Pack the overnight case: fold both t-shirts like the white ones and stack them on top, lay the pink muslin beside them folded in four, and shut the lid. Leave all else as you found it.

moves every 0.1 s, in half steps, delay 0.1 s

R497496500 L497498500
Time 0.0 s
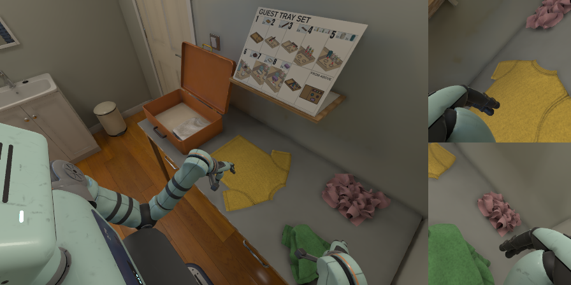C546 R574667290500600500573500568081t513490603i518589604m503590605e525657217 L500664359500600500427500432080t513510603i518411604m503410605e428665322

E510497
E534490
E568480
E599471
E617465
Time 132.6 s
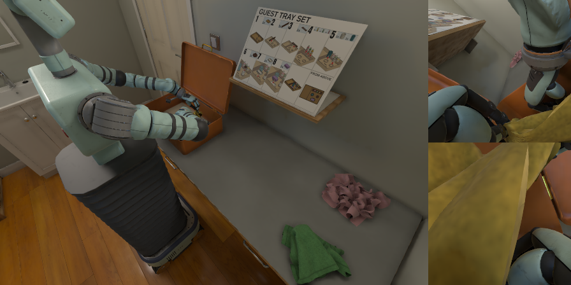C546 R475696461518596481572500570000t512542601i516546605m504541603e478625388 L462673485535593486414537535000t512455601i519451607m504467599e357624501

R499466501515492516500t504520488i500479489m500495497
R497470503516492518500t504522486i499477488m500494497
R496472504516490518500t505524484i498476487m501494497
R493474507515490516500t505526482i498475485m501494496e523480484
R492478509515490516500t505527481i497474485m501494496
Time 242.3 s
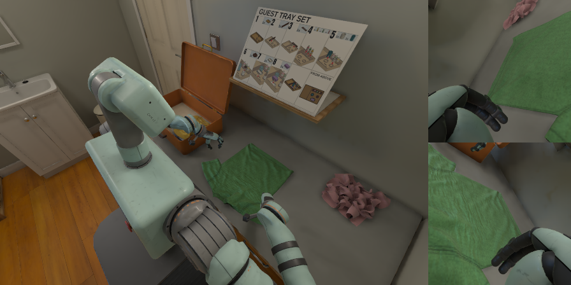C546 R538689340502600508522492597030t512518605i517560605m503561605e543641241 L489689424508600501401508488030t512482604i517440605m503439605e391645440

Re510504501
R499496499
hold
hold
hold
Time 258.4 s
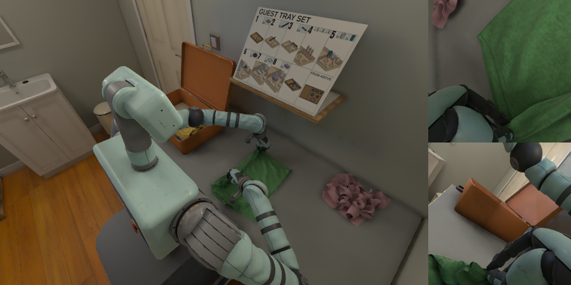C546 R506693376469589534475458587000t515539602i518549606m502540602e543669271 L547699427471591531412462528000t515462602i518451606m502458603e468639426

R508534488509500508500i497472484m502493496 L500508494510500507500
R503524494506502505500 L497504497506500505500
R499512499 L499502499
R497502500
hold
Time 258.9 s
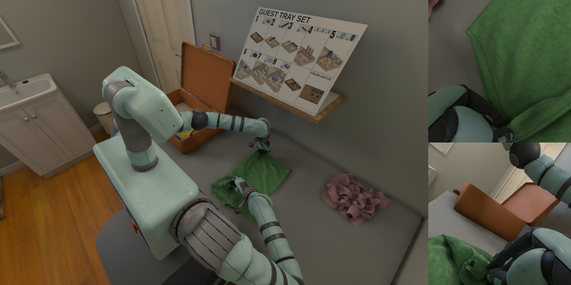C546 R509701373463584540479450584000t515540602i519549606m504541603e543667266 L548701426466586537414455525000t515462602i518451606m502458603e472638421

hold
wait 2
R496496502 L494498500
R493496502
hold
R497498500
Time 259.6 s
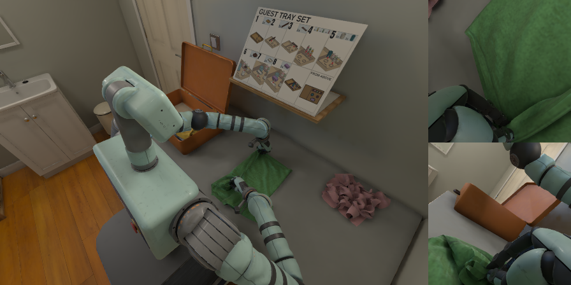C546 R509701374463584540479450584000t515540602i519549606m504541603e543667266 L548702426466586537414455525000t515462602i518451606m502458603e472638421

hold
Ri497472485
Rt502522487i497477489m500495497 Lt502476487i498522490m501506497
Rt499505498i498490496m500502501 Lt499493497i499510496m501499500
R497496500t498491502i499500499m500508502 L496496499t498507501i500501499m501493501
Rt498489502i499501499m501510502 L496494499t497510502i499499500m501492502
R497496500t497488502m501509502 Lt497510502i500499499m501493501
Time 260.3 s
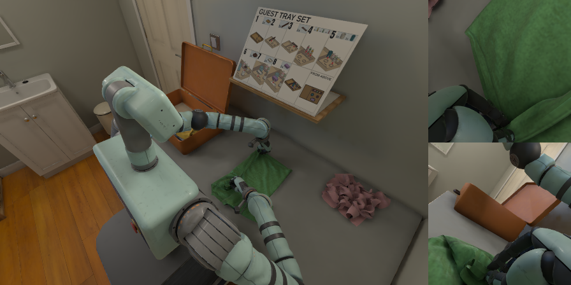C546 R509701374463584540479450584002t514534603i518549605m503547604e543667266 L548701426466586537414455525002t514467603i518451605m503452605e472638421

Ri500502500m500505501 Lt498508502i500497500
R499494499t499496501i500503501m500503501 L497496500t500504500i500497500m500497500
Rt500497500i500504500m500503500 L499494499
R499494499t500497500i500504500m500503500 L500492497t500503499i500496500m500497500
R500492497t500498500i500502500m500502500 L500492497t500502500i500498500
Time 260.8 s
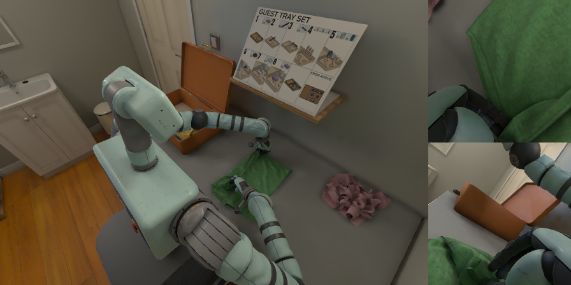C546 R509700373463584540479450584015t512526604i518552605m504553605e543667266 L548701426466586537414455525013t513474604i518448605m503447605e472638421

R504490493t500497500i500504500m500503500 L502492491t500504500i500496500m500496500
R511490485i500503500 L509490484
R520492475497500494500t501495500i500505500m500504500 L517490478496500496500t500505500i500495500m500496500
R527490468492498490500t501498500i500502500m500502500 L523488472493500493500t500502500i500497500m500498500
R527486468487500488500t500496500i500504500m500504500 L515484478490498488500t500504500i500496500m500496500
